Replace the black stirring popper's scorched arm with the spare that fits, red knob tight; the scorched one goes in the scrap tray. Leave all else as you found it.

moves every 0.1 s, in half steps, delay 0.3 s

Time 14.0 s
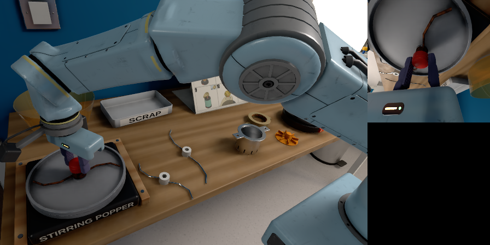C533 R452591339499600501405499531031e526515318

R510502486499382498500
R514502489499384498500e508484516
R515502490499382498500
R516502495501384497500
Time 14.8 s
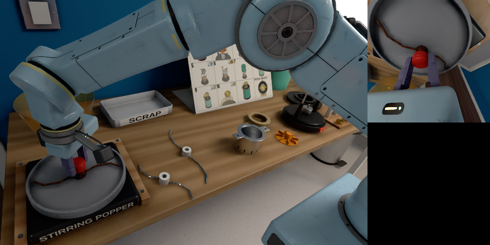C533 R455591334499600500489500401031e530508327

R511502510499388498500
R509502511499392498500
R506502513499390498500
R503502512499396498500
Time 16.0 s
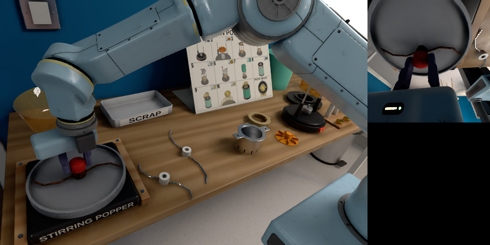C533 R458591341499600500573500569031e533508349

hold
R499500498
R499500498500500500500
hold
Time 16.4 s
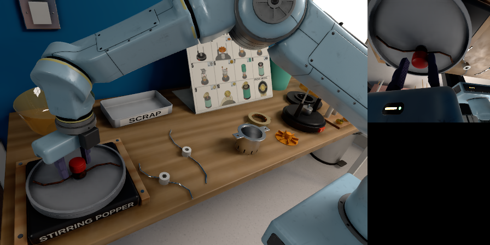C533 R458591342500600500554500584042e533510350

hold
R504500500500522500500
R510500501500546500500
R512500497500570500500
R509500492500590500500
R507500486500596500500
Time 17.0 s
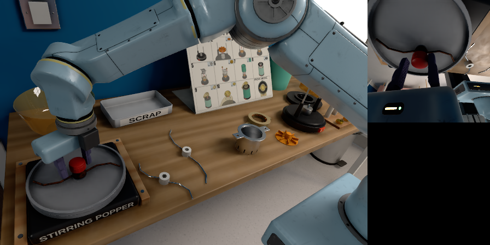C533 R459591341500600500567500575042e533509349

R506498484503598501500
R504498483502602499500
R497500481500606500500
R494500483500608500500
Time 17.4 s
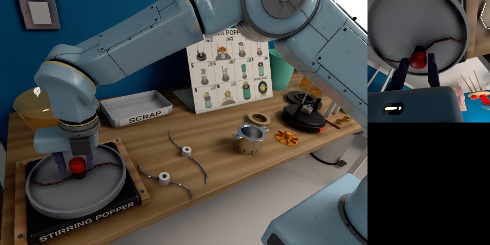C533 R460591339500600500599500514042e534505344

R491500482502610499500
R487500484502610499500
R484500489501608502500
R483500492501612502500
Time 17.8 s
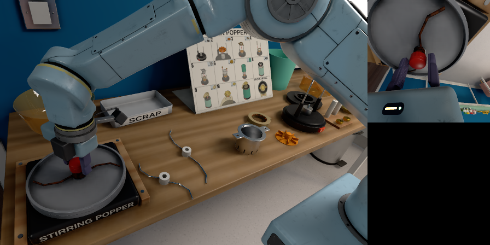C533 R460591335500600500584500445042e533504338

R481502496500614500500
R478502500501616497500
R480500506502616499500e484524465
R481500507500618500500e487524468
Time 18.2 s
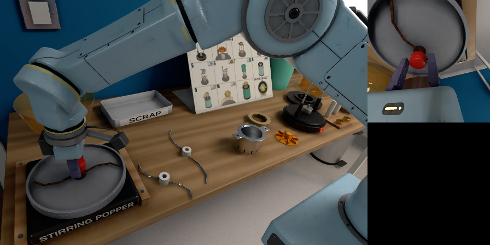C533 R456591333500600500504500400042e530507329

R486500511500616500500
R488502518500616500500
R490500518500616500500
R494500520502618499500
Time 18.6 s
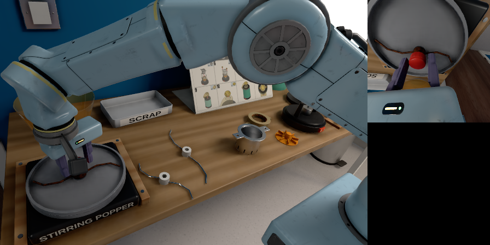C533 R452591334500600500433500426042e528511323

R499502520502618499500
R505500518501616502500
R509500518501616502500
R514500517500616500500
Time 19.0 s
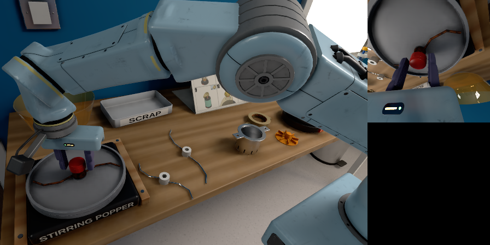C533 R450591339500600500401501517042e525517319

R516500514500616500500
R518500510500616500500
R519500504500616500500
R520500501502616499500
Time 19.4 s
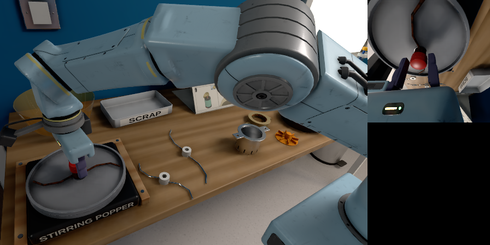C533 R452591342500600500441500581042e526517316

R519498497502618499500
R516500492501614502500
R510502489501588502500e502518458
R502500489500556500460e498524468
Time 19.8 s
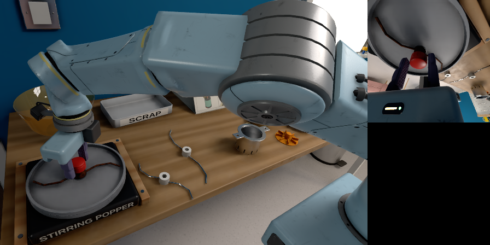C533 R457591343500600500525500597042e526517309

R499500491500528500460e497518481
R498500497500508500460
R499500498
hold
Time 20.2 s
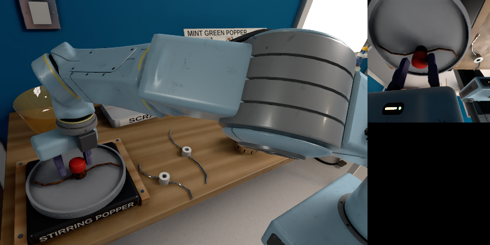C533 R458591341500600500575500566032e526522299

hold
hold
hold
R498500501500478500500
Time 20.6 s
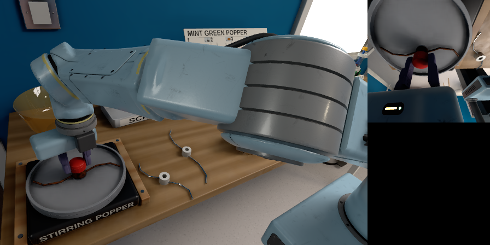C533 R458591341500600500575500566030e526522299

R495500503500452500500
R492500505500422500500
R487500506500396500500
R485500503500384500500
R484500498500384500500
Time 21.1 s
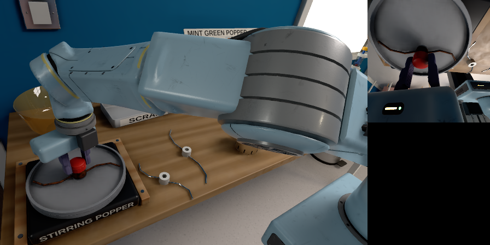C533 R457591341500600500557500582030e526521301

R485500495499382498500
R486500493499384498500
R488502489499382498500
R489502486499382498500
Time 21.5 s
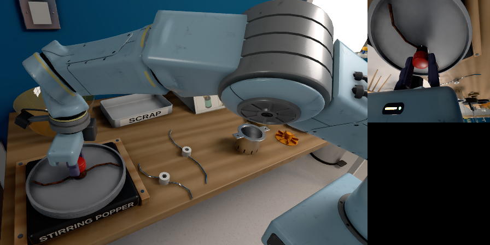C533 R454591342500600500464500593030e526517311

R493500485497384499500
R496500483497384499500
R501500483499384498500
R504500483499382498500
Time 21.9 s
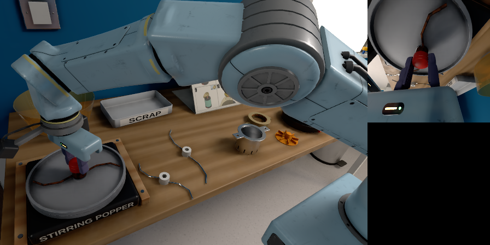C533 R452591340500600501409500541030e526516316

R506500484499384498500e506488513
R510500486499384498500
R513500487499382498500
R515500490499384498500
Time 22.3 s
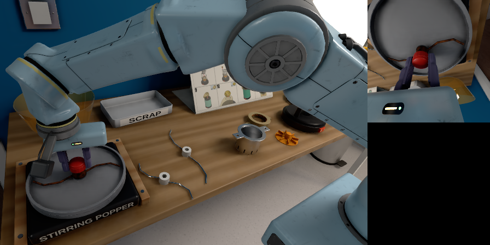C533 R452590336499600500411500455030e527513321

R516500495499382498500
R518500498499384498500
R516500502500386500500
R515500505500386500500
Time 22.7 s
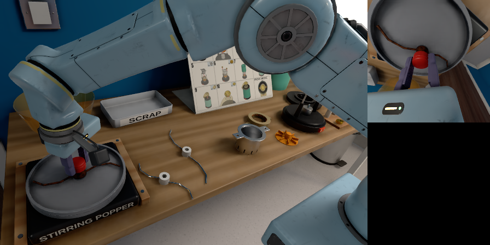C533 R455590334500600500489500401030e530508327

R514500507499388498500
R511500510500388500500
R509500511500390500500
R506500513500392500500
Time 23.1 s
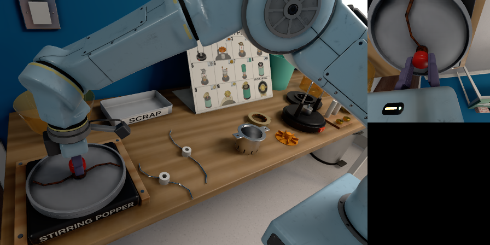C533 R458590335500600500560500420030e532506332

R504500514500392500500
R501500513500396500500
R499500513499398498500
R495500510499400498500
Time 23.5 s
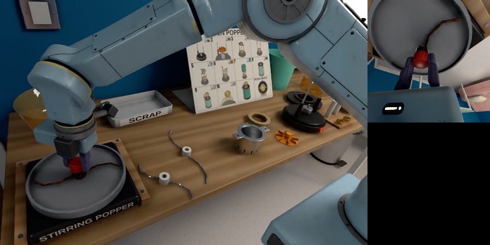C533 R459590338500600500599500490030e533505340

R492500510500402500500
R493500507500422500500
R495500503499448498512
R497500502500474500500
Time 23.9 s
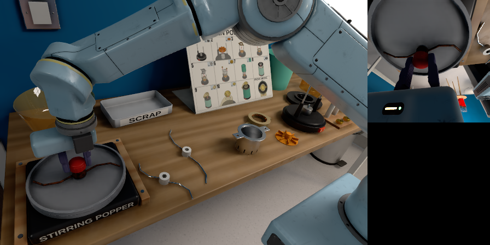C533 R458590341500600500579500562030e533508347

R498500501500492500500
hold
hold
hold
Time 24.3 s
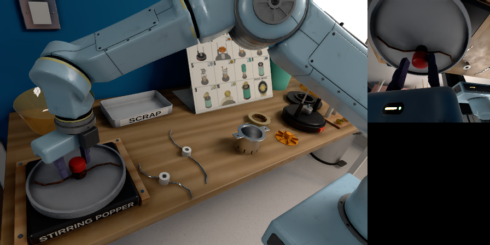C533 R457590342500600500554500584042e533510350

R506500501500522500500
R510500501500546500500
R514500496500570500500
R512502490500590500500
R509500485500598500500
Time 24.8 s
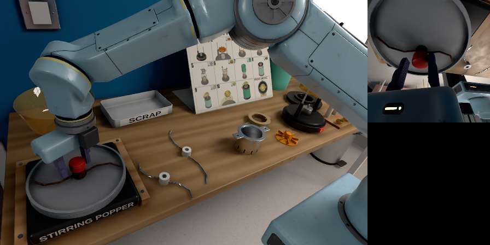C533 R458590342500600500563500578042e533509349

R504500483503600501500
R501500483502602499500
R498502482500606500500e495492456
R495500482500606500500e495494456
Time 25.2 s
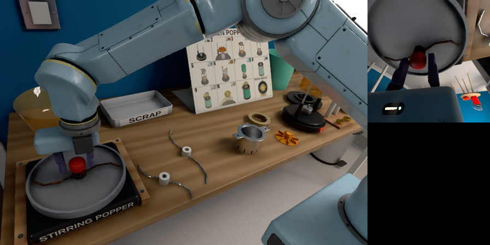C533 R460591340500600499595500531042e534506346

R491498482502608499500
R487500487502610499500
R485500488503612501500
R483500492501612502500
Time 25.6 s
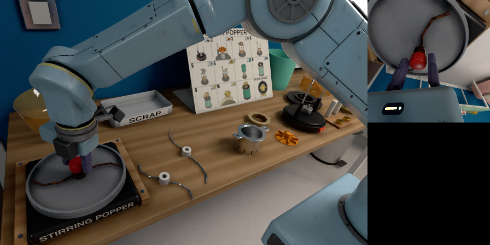C533 R460590335500600500584500446042e533504335

R480500494500614500500
R480502499500614500500
R481500503500614500500
R482500509500618500500
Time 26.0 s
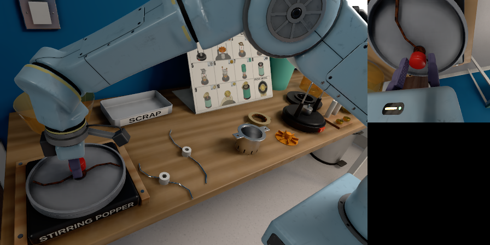C533 R457590333500600500525500403042e531506329

R483502514502618499500
R486500516502618499500
R490500518500616500500
R496500519500616500500
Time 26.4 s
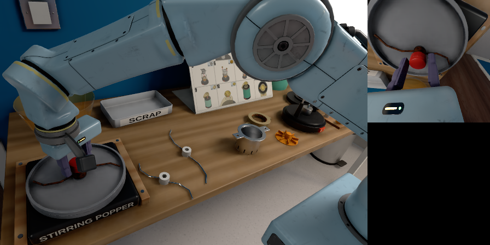C533 R452590334500600500433500426042e527513322

R500502522500618500500
R503500519501616502500
R509500518501616502500
R513500516500618500500
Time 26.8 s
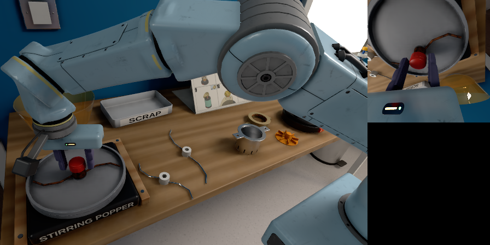C533 R450590338500600500400500495042e526516319

R516500514500616500500e499506469
R518500510500616500500
R519500504500614500500
R520500501500616500500
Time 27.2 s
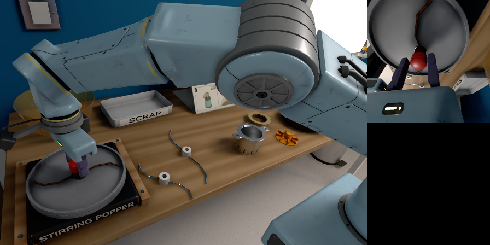C533 R452590342500600500441500581042e526517313

R521500496502618499500
R519500493502614499500
R510500489501590502500
R501500487501556502460e498520468
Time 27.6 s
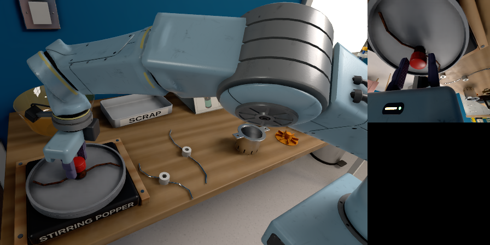C533 R457590343500600499525501597042e526518305

R498500494500526500460e497520481
R498502497500508500460
hold
hold
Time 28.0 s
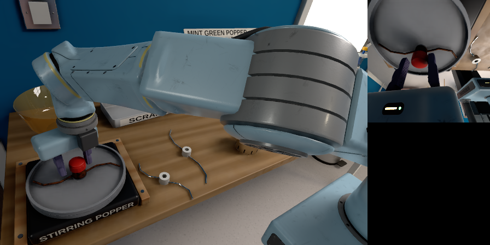C533 R458590341500600500574500567035e526522299

hold
hold
hold
R497500502500478500500
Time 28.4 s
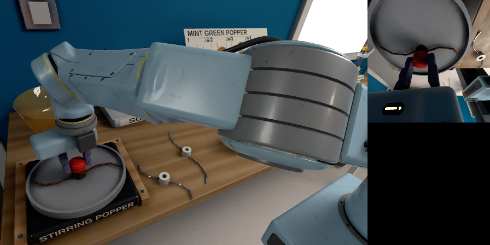C533 R458590340500600500575500566030e526522298

R495500503500452500500
R492500505500422500500
R487500506500396500500
R485500503500384500500
R484502501499380498500
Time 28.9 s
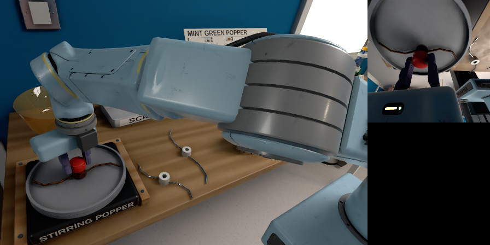C533 R458590341500600500563500577030e526521300

R483502496499382498500
R486502493500384500500
R486502490500382500500
R490502488499384498500
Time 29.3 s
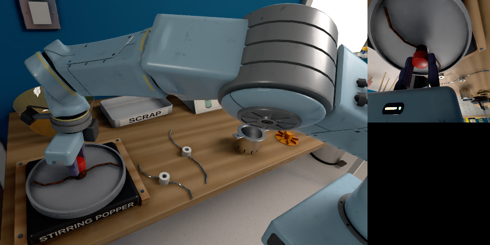C533 R455590342500600500485500599030e526518309

R492502484499382498500
R496502483499382498500
R498502482499382498500
R502502482499384498500
